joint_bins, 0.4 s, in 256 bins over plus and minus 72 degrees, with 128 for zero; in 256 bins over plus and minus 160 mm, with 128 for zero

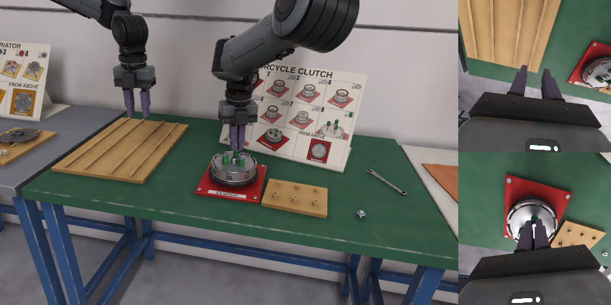R joints -24 -4 -34 89 42 -65 147, 201 -59 102, 0 0 -100, 41 -91 1, 9. L joints 7 51 -65 115 -53 -57 -54, 180 212 177, 0 0 -100, 8 -100 0, 32. Torso joints 756. Base. Camera -579 -187 488, 87 17 -46, 20 -98 3

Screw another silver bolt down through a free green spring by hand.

126 121 134 127 134 131 152 56 128 128 128 128 128 128 128 86 128 128 128 128
